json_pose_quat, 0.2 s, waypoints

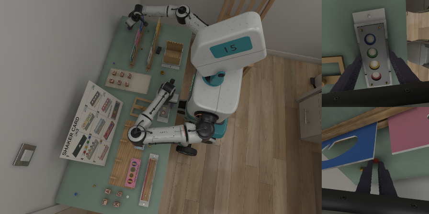R 690 -509 22, 41 -20 -89, 43 90 0, 14. L 263 50 26, 0 0 -100, -100 -5 0, 70. Base. Camera 223 479 1191, 5 -33 -94, -97 -25 3
{"right": {"position": [0.690, -0.509, 0.022], "rotation": [0.228, 0.215, 0.948, -0.052], "gripper": 0.014}, "left": {"position": [0.263, 0.050, 0.026], "rotation": [0.000, -0.726, 0.688, 0.000], "gripper": 0.070}, "base": [0.000, 0.000, 0.000]}

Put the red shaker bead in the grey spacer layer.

{"right": {"position": [0.679, -0.496, 0.093], "rotation": [0.225, 0.276, 0.932, -0.066], "gripper": 0.012}, "left": {"position": [0.292, 0.104, 0.058], "rotation": [0.001, -0.721, 0.693, 0.001]}}
